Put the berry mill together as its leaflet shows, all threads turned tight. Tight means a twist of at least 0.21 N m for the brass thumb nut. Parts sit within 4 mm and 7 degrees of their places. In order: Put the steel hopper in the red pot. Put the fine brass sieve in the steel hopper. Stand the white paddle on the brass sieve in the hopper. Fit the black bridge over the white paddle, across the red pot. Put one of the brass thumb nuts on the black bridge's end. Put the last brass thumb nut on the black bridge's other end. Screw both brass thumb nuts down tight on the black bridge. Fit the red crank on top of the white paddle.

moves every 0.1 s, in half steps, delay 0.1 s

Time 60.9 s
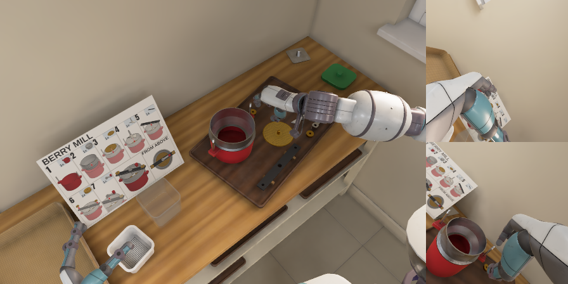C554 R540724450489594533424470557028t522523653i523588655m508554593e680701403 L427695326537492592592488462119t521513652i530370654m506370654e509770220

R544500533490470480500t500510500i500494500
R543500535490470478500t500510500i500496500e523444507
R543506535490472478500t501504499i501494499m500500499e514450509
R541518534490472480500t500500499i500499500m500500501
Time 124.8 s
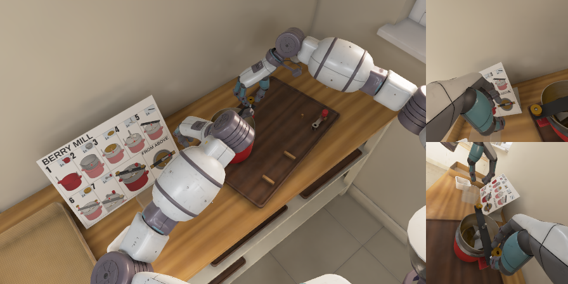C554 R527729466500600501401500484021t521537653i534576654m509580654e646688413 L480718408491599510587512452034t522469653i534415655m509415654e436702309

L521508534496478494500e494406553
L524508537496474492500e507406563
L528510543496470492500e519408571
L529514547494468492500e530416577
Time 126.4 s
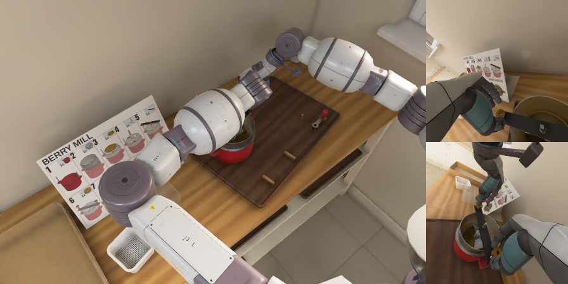C554 R527730466500600501401500484021t521537653i534576654m509580654e646688414 L493729428500600500600500498034t522469653i534415655m509415654e448666340

hold
hold
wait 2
R500502500 L501506498
R500504500 L499510496e499496497
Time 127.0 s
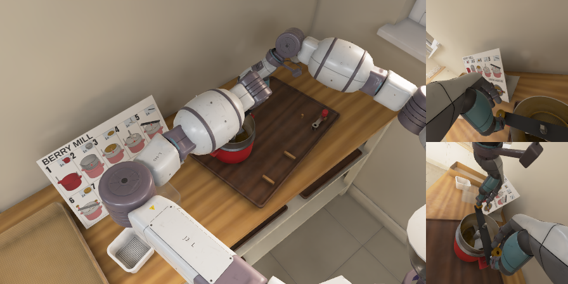C554 R527730466500600501401500484021t521537653i534576654m509580654e646688414 L493729428500600500600500498034t522469653i534415655m509415654e448667339

R500504500 L499512496e499494497
R500502500 L499508497e499494497
R500504500 L499512496e498496499
R499506502 L501510498e499490502
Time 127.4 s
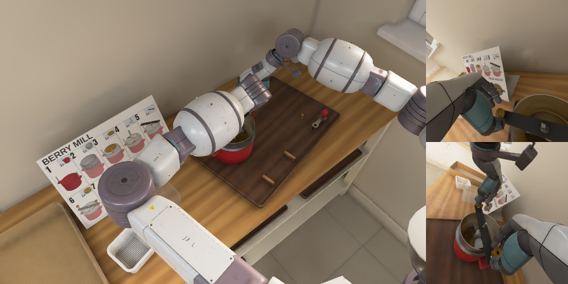C554 R527730466500600501401500484021t521537653i534576654m509580654e646688413 L492732427500600500600500498034t522469653i534415655m509415654e448666339

R499504502 L500510500e501486503
R500500500499500502500t501511497i499496499m500493497 L500510500e503484503
R503502499 L500510500e503486503
L500510500e503486503
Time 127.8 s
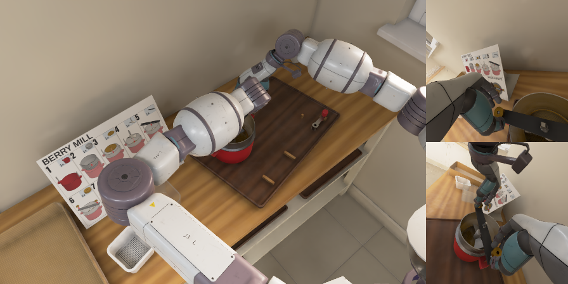C554 R527731466499600501401499484021t521537653i534576654m509580654e646689413 L492734427500600500600500498034t522469653i534415655m509415654e448663340

L502510501e503484503
R499502502 L500510500e503484503
R497506501 L500510500e503484503
R498506499 Le503482503
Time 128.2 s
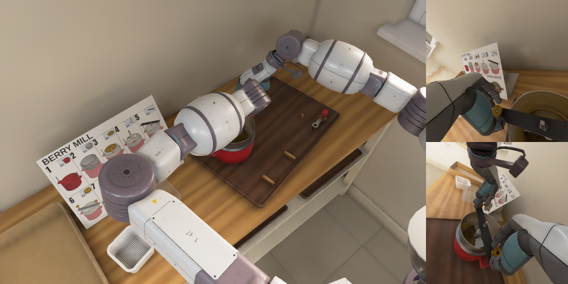C554 R527732466499600501401499484021t521537653i534577654m509580654e646689413 L492736427500600500600500498034t522469653i534415655m509415654e448660340

R501506498
R503510499
R500510500 L500500500
R500508500
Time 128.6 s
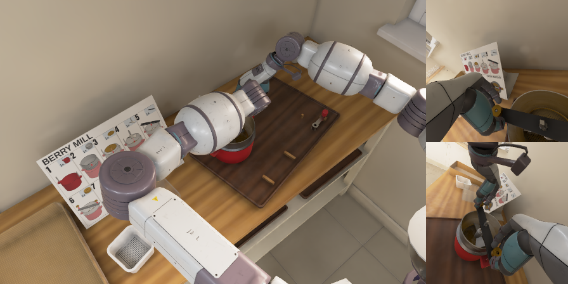C554 R527734466499600501401499484021t521537653i534576654m509580654e646690413 L493737427500600500600500498034t522469653i534415655m509415654e449658341

R500506500
hold
R500500500t501513497i499494499m500493498
hold
hold
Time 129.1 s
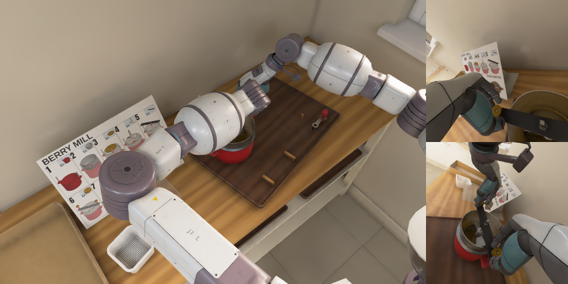C554 R527734466499600501401499484021t522537653i534576655m509580654e646690413 L493737427500600500600500498034t522469653i534415655m509415654e449658341

R500500500498500499500t500512497i499495498 Lt500497500i500503500m500502500
Rt500510498i499496499m500494498 Lt500495500i500505500m500505500
R500502500498502499500t500508498i499497499 L500500500502502501500
R500500500500504500500t500508498m500495498 L500500500502504501500t500496500i500505500m500505500
R500502500500508500500t500507498i500498499 L500500500500508500500t500501500i500505500m500501500e497490497
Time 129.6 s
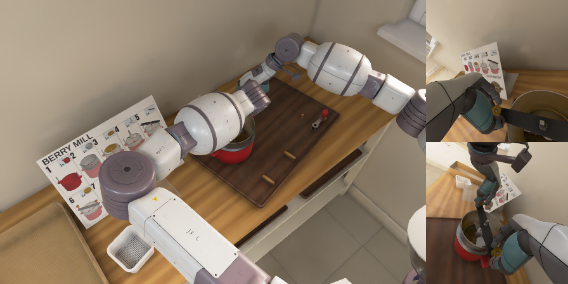C554 R527734466499600500401499485021t521537653i533576655m509580654e646690413 L493737427500600500600500498026t522465653i534419655m509419654e449658340

R500502500500516500500 L500498500500516500500i500505500m500499500
R500500500501538498500t500506499m500496499 L500500500500538500500i500505500m500499500
R500500500501560498500e545486498 L500500500500560500500t500496499i500501499m500502499
R500502500502570501500e543496497 L501498498500570500500t500493499i499501499m500504499
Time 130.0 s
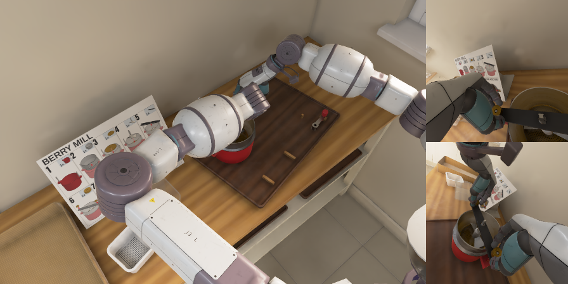C554 R527735466500600499400500506022t521536653i534577654m509580654e651689413 L492737427500600500597500476024t522466653i534424655m509419655e445655335

R500502500502574501500 L499498496503574499500i499501499e459486438
R500502500502574501500i499498500 L499502497503574499500
R499500502502574501500t501505499 L496498499501574498500i500503499
R499502502500578500500 L496502499500578500500e460498428
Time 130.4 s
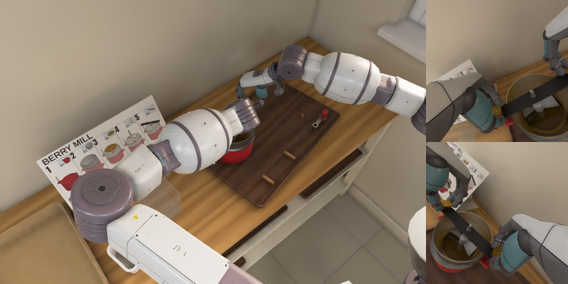C554 R526734466500600500418500557022t521537653i534577655m509581655e656689412 L493737426500600500571500429022t523464653i533423654m509420654e436654322

R499502502501580498500 L496500499503582499500
R499502502501580498500 L496500499503580499500e468496435
R498502499501576498500 L496502501501574498500e478482451
R500502500501572496500 L496500501499572497500
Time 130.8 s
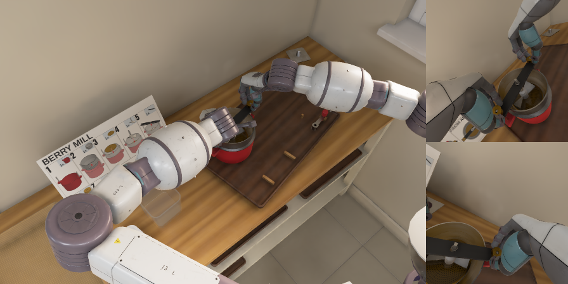C554 R526735466499600499457500590022t522537653i534577655m509580655e650690413 L493737426499600500526500403022t523464653i534424654m509421654e431653312

R499500502501566496500 L496500501501566498500e491484474
R500502500501558496500 L496502501501560498500t497494499i499502500
R500500500501554498500 L496500501501556498500
R500500500501554498500t499505499 L496500501501554498500
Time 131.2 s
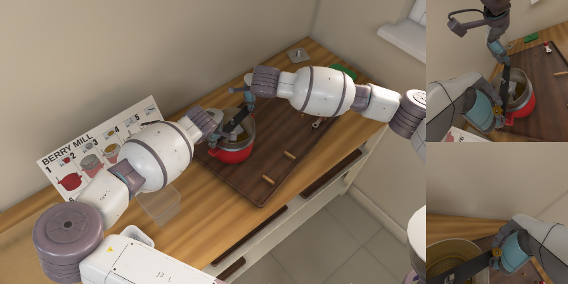C554 R526735466499600500510500599022t522536653i534577655m509580654e635692413 L493737426499600500472500404022t523464654i534423654m509421654e429649307

R500500500501554498500t499504499i500498499m499497499e439500495 L496500501501552498500
R499500502499552496500 L495500503499554497500e498544506
R497500501499552497500 L497500503498554499500e499570508
R498502499501554498500i500499500e439482495 L497502501501554498500e502580513
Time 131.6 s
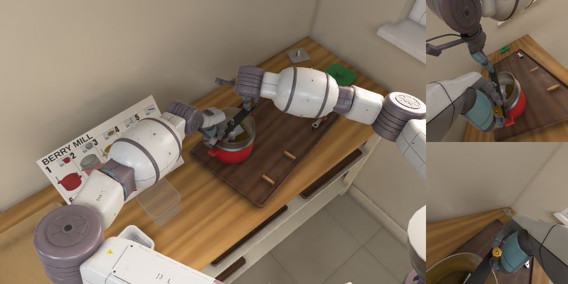C554 R526735466499600500544501590023t522536653i534577655m509580654e625692412 L493737426499600500441500419022t522464654i533423655m509420654e429654307

R500500500501558498500e440460498 L497500501501558498500
R500500500501560498500t500505499e439438501 L497502501498562499500
R499498502501544498500t500506498i499497499m500496498e455442502 L499500504498546499500e516528535
Rt500505499 L499500502498520499500
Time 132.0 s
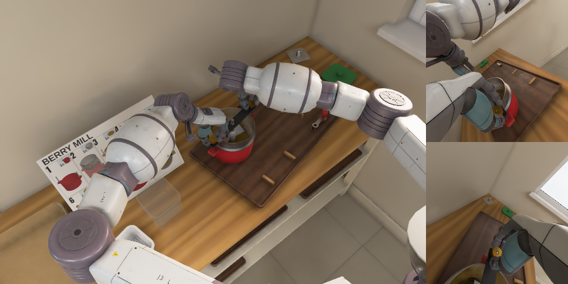C554 R526735466499600500578501563022t521536653i534578655m509580655e613685411 L492737426500600501413500451022t522464654i533423655m509420655e430665312

R500498500498504499500
R500498500i499498500
Rt501505499 L499500502500500500500t498496498i500502499
R500500500500496500500t500502500i500499500m500498500e504490501 L499500502500498500500t499498500i500501500m500501500
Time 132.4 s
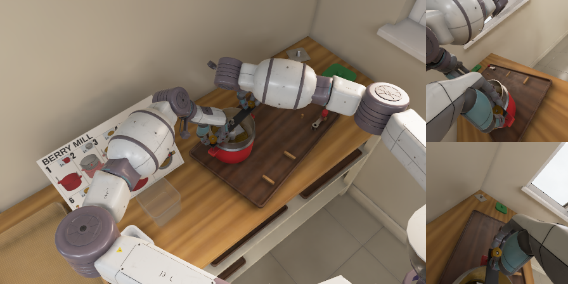C554 R526735467500600500583500556022t521536653i534577655m509580654e610681411 L492737426500600500409500459022t522464654i533423655m509420654e431668314

R500500500500492500500t500499500i500500499m500501500e509484505 L499500502500492500500t500500501i500499500m500499500
R500500500500474500500e529482509 L499500502500474500500t500501500
R501502498500450500500t500499500i500501500 L500504500500450500500m500499500
R501498498499436502500i500502500m500501500 L502498501500434500500t500501499i500499500m500499500
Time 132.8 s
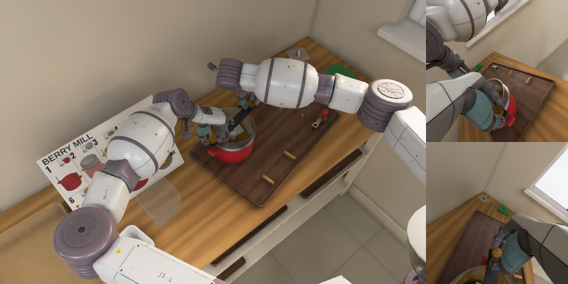C554 R526735467501600500574500567025t521535653i534578654m509581654e616678413 L492737426500600500415500447025t522465654i534421655m509419655e430666310

R503500499499434502500t500498500i500503500m500502500e574486513 L503498499501434498500t500502500i499499500m500497500e487464469
R503500499499438502500t500497500i500503500m500503500 L502500501503438499500t500504500i499496500m500496500
R502498501499442502500m500502500 L500500500502442501500i500496500m500498500
R500504500497442501500t500499500i500503500 L500504500500442500500t500502500e495508488
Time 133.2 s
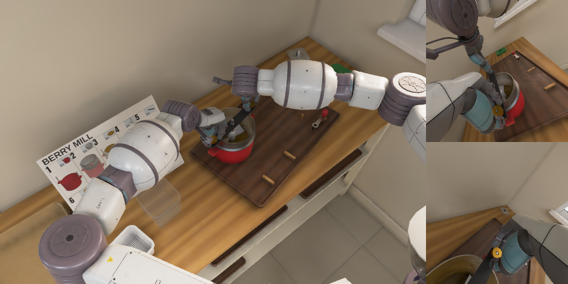C554 R526734466501600500540500592029t521533654i534580654m509583654e627676415 L492736426500600500445500417029t522467654i533419655m509417655e428660306

R500502500499440502500m500499500 L499500502500440500500e496530492
R502500501499436502500t501500500e570492504 L498502499500436500500t500499500
R503500499499434502500 L500500500501432503500
R504496501499426504500 L501496503501426503500
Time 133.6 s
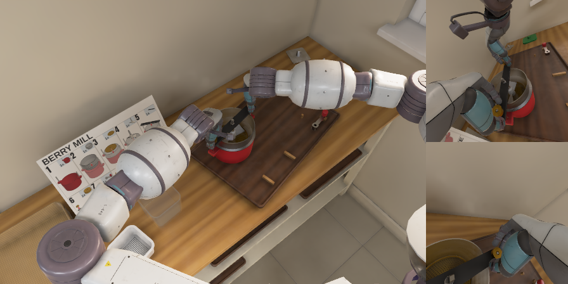C554 R526735466501600500490500599031t521532653i534583654m509583654e644674416 L492737426501600500493500400032t522469654i534417655m509416655e427663305

R504500501497418503500e569498495 L501498503499418502500
R503502503497416503500 L501502503499416502500
R501498503499422504500 L501500503499422502500e530506564
R501500503499428504500 L500504500499428502500
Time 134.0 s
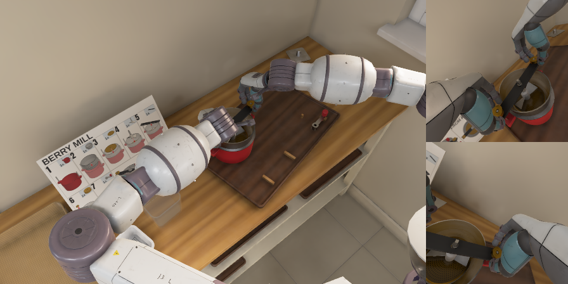C554 R527735466501600500435501576031t521532654i534583654m509583654e655674415 L493736427501600501550500413032t522468654i534417655m509416655e432665316

R501498503497432503500 L500502500497430501500e537506567
R499498502497434503500 L502502501497432501500
R502500501497434501500 L502500501497434503500
R502504501497434501500 L500504500495434503500e543512562
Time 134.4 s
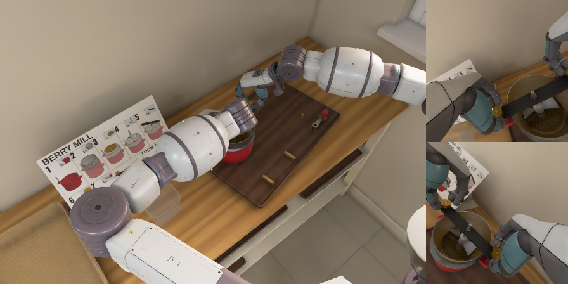C554 R527734466500600500406500535031t521532654i534583654m509583654e656677414 L492736427501600502586500449032t522468654i534417655m509416655e440668328

R499500502497432501500 L500502500496432501500e543492562
R499500502499434502500 L502500501497434501500e544466560
R498502499497448501500 L503502499497448501500e539460550
R500498500498466499500 L502498501497466501500e529462534
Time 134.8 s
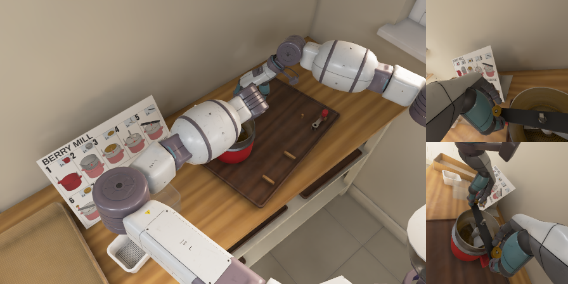C554 R527735466500600500401500487031t521532654i534583654m509583654e647682415 L492737427501600502600500495032t522468654i534417655m509416655e448663339

R499498497498482499500 L501498498496482501500
hold
L501500498
hold
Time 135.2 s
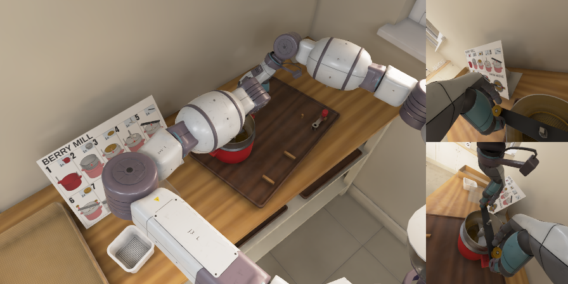C554 R527735466500600499403500476031t521532654i534583654m509583654e644682415 L492737427500600500600500507032t522468654i534417655m509416655e450661342

Rt500503500i500499500m500499500 Lt500497500i500503500m500502500
R499502502t500506500i500496500m500495500 Lt500494500i500507500m500505500e500488500
Rt500506500 L501500498500502500500t500494500m500505500e502480501
R500500500502502501500t500501500i500495500m500495500 Lt500494500i500507500m500505500e502478501
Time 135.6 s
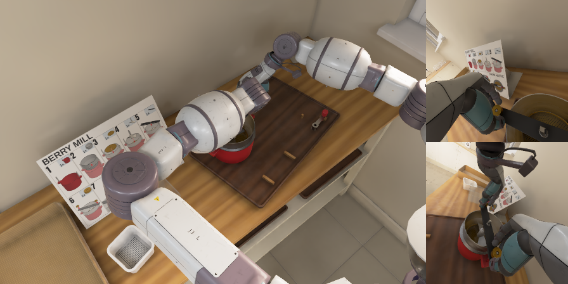C554 R527735466500600499403500476028t522534654i534582654m509582654e644682415 L492737427500600500600500507027t522466654i534420655m509418655e450660342

R500500500502504501500i500495500m501500500 L501500498500502500500t500498499i500503499m500501499e502480501
R500502500500508500500i500495500 L501500498500508500500t500494498i499504498m500502498e497486497
R500500500500514500500t500505499i499500500m500498499 L501500498500516500500m500503498e492490491
R500500500500536500500t500508498i499500499m499496499 L501500498500536500500t500493498i499505499m500504499
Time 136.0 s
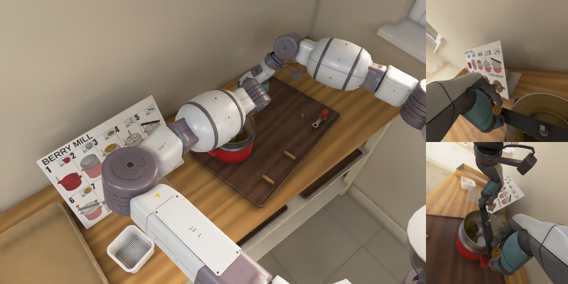C554 R527735466500600500402500479024t522534654i534577655m509580655e645682415 L492737427500600500600500504023t522464654i534422655m509420654e450656342

R500498500501558498500t500507498i500501499m499497499e549476499 L501498498500558500500
R501500498500568500500t501506499i500499500 L501498498500568500500
R499498497502568501500t501506499i500497500 L499498497503568499500t499493499
R499500497502564501500i499497499m500497499 L499500497503566499500
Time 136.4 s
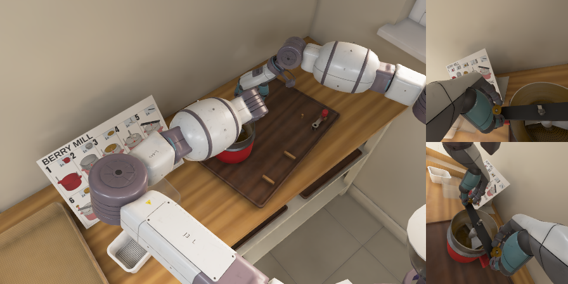C554 R527735466500600499403501523023t521536653i534579655m509579654e655677415 L492737427499600499592500461022t522463653i534422655m509420655e442653332

R499500497502564501500t502507499i499497499 L499500497501564498500
R498500499502566501500 L498500499500566500500
R498500499500570500500 L498500499503570499500e463500433
R498500499501574498500 L497500497501572498500
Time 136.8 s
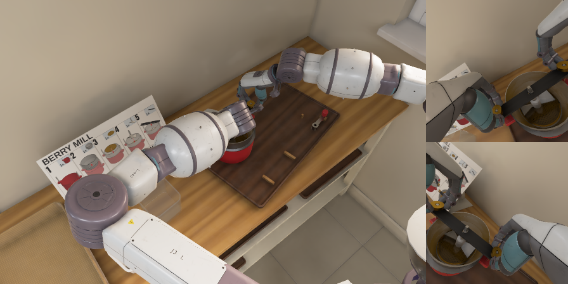C554 R527735466500600500421500561023t521536654i534579655m509579654e657674415 L493737426499600499567500426022t522464654i534423655m509420654e436654323

R496500499503574499500 L497500497501574498500
R496500501503574499500 L496500499501574498500e474498443
R497498501501574496500 L496500499501574498500
R497498501501570496500 L496502499501570498500e486490466
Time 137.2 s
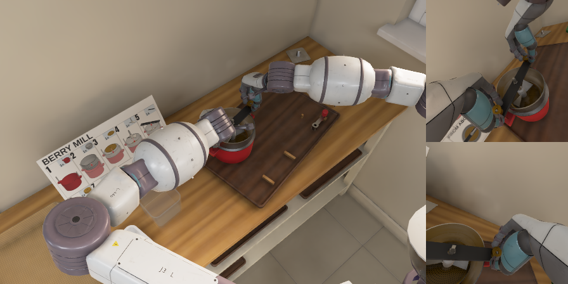C554 R527735466499600499470500596023t521536654i533578655m509579654e647674415 L493737426499600499512499401022t522463654i534423655m509420655e429653309

R497500501501562496500 L496502499501562496500
R497500501501556496500 L498500499499556497500
R497498501501554498500e438500497 L498500499499554497500
R497498501501554498500 L498502499499554497500
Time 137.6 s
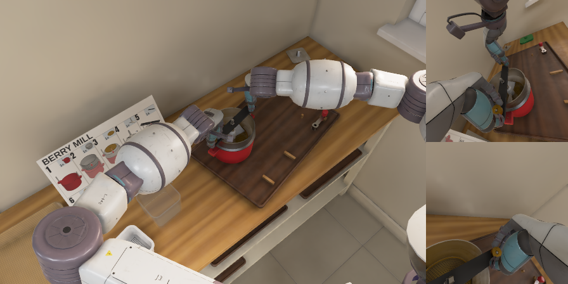C554 R526735466499600500515500599023t521536654i533578655m509578654e635675416 L492737426499600500467499406021t521463654i534423655m509420655e428652306

R497498501501556496500 L498500499501554498500e499532504
R498500499499556496500 L498502499501554498500e498560506
R498500499499556497500e435504492 L498500499499554497500e503574511
R499500502501556498500e434482489 L498500499498556499500e510566520
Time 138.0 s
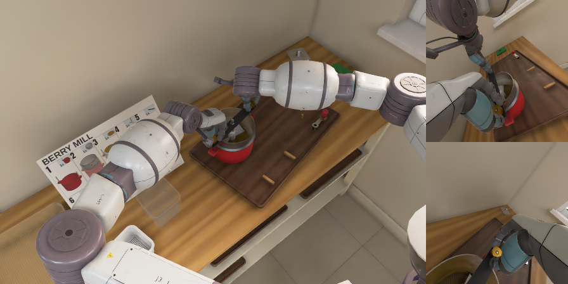C554 R526735466499600500554500584023t521536654i533578654m509579654e622677414 L492737426499600501432500426021t521463654i534423655m509420655e428662307

R499500502501560498500e428460489 L498502499500560500500
R500498500499554497500t504508498e434458489 L498500499500554500500
R500500500499532497500 L500502500498530499500
L500500500498510499500
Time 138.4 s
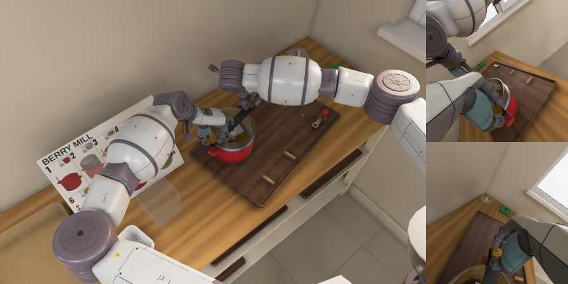C554 R526735466499600500582500557022t521536654i533578654m509579655e611670412 L492737426500600501409500458021t521463654i534423655m509420655e431669313

Lt501494498
hold
R500498500498498499500t501504499m500498499 L500500500500498500500t501496499i500503499m500502499
R500498500498494499500t500501500i500499500m500499500e503484503 L500500500500494500500t500499500i500501500m500501500
